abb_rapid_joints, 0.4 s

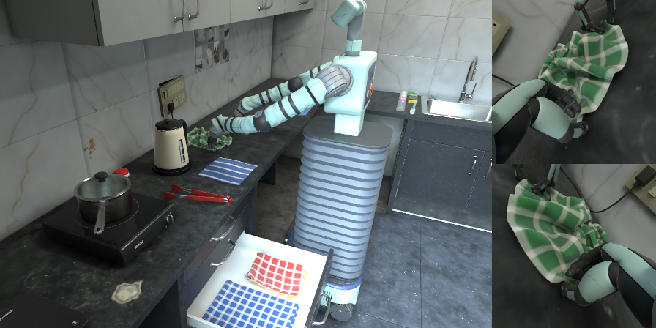R joints 63 10 -62 25 88 -34 -10, 629 -56 831, 3 3 -100, 82 57 4, 10, tips 14 31 102, 18 52 104, 3 55 104. L joints 50 25 -47 48 75 -43 -6, 612 147 832, 4 -3 -100, -82 57 -5, 17, tips 14 -27 103, 18 -57 105, 4 -57 105. Torso joints 343. Base. Camera -236 1621 1597, 37 -82 -45, -91 -42 2
T_ROB_R: MoveAbsJ [62.7,10.1,-62.3,24.9,87.6,-33.6,-10.3], vmax, fine, tool0;
T_ROB_R: g_MoveTo 9.9;
T_ROB_R: Set_thumb [13.9,31.2,102.0];
T_ROB_R: Set_index [17.9,51.9,103.9];
T_ROB_R: Set_middle [3.5,55.4,103.7];
T_ROB_L: MoveAbsJ [49.8,24.7,-46.7,47.6,75.5,-42.7,-6.5], vmax, fine, tool0;
T_ROB_L: g_MoveTo 17.0;
T_ROB_L: Set_thumb [13.6,-27.2,103.5];
T_ROB_L: Set_index [17.6,-56.6,105.3];
T_ROB_L: Set_middle [3.6,-56.9,105.0];
Set_torso [342.8];
Set_base [0.0,0.0,0.0];

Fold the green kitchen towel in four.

T_ROB_R: MoveAbsJ [62.9,9.0,-61.3,22.5,88.8,-33.6,-13.0], vmax, fine, tool0;
T_ROB_R: g_MoveTo 22.4;
T_ROB_R: Set_thumb [12.9,21.5,104.5];
T_ROB_R: Set_index [17.9,56.6,104.9];
T_ROB_R: Set_middle [3.5,56.9,105.5];
T_ROB_L: MoveAbsJ [49.6,24.7,-46.8,47.5,75.4,-42.6,-6.7], vmax, fine, tool0;
T_ROB_L: g_MoveTo 20.1;
T_ROB_L: Set_thumb [13.1,-26.1,103.6];
T_ROB_L: Set_index [17.6,-54.2,104.2];
T_ROB_L: Set_middle [3.6,-56.0,104.9];
